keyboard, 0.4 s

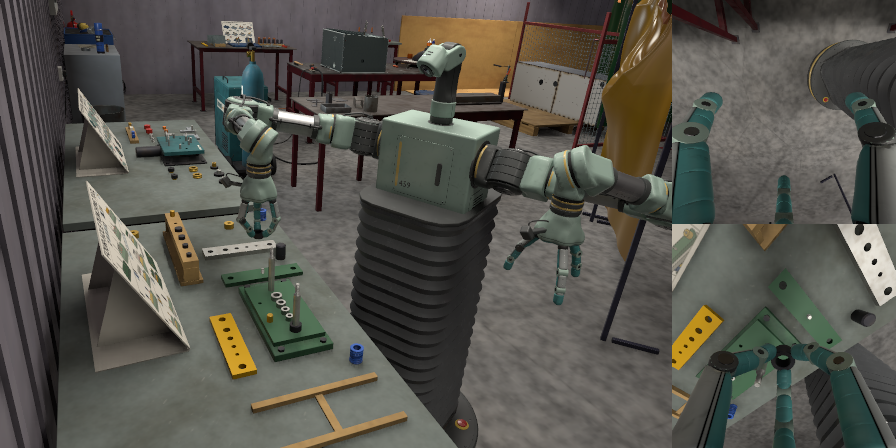R -160 583 1224, -1 100 0, 74 0 67, 22, tips 0 -18 146, 15 9 146, -18 10 146. L 477 525 960, 0 100 0, -82 0 58, 142, tips 0 82 147, 71 -41 147, -71 -41 147. Base. Camera 753, 3 41 91, 100 -7 0

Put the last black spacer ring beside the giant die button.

R> d29 s39 e2 x15 L> d1 s1
